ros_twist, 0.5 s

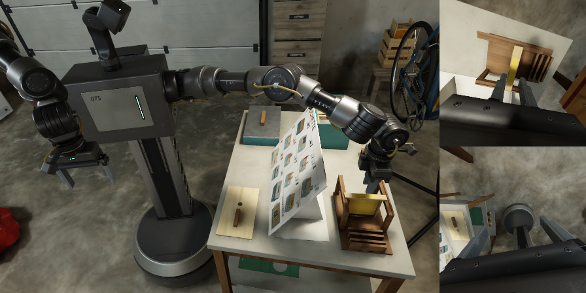R 457 -10 310, 0 0 -100, 0 -100 0, 110. L 450 791 160, -1 0 -100, 98 -22 -1, 27. Base. Camera 1011 381 846, -77 -3 -64, 4 99 -10

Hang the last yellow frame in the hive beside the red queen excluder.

right_twist: {linear: {x: 0.000, y: 0.000, z: 0.000}, angular: {x: 0.00, y: 0.00, z: 0.00}}
right_gripper: {position: 0.110}
left_twist: {linear: {x: 0.000, y: 0.001, z: -0.071}, angular: {x: 0.00, y: 0.00, z: 0.00}}
left_gripper: {position: 0.027}
cmd_vel: {linear: {x: 0.000, y: 0.000}, angular: {z: 0.000}}
